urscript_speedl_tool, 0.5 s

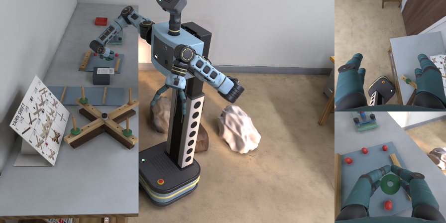R -341 1097 2032, 26 65 72, 94 0 -34, 0, tips 19 -5 130, 19 8 131, -19 30 131, -19 -29 131. L 62 760 1010, -21 88 -43, -98 -16 14, 112, tips 19 66 131, 19 -66 131, -19 -66 131, -19 66 131. Base. Camera 1196, 5 61 79, 100 -7 0

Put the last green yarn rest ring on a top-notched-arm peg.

speedl(in_tool([-0.019, 0.170, -0.064, -0.55, 0.00, 0.46]), a=5) # right
rq_move(254) # right
set_thumb([0.000, -0.003, 0.000]) # right
set_index([0.000, 0.000, 0.000]) # right
set_middle([0.000, 0.000, 0.000]) # right
set_ring([0.000, 0.000, 0.000]) # right
speedl(in_tool([0.000, 0.000, 0.001, 0.00, 0.00, 0.00]), a=5) # left
rq_move(0) # left
set_thumb([0.000, 0.000, 0.000]) # left
set_index([0.000, 0.000, 0.000]) # left
set_middle([0.000, 0.000, 0.000]) # left
set_ring([0.000, 0.000, 0.000]) # left
set_base([0.000, 0.000, 0.000])
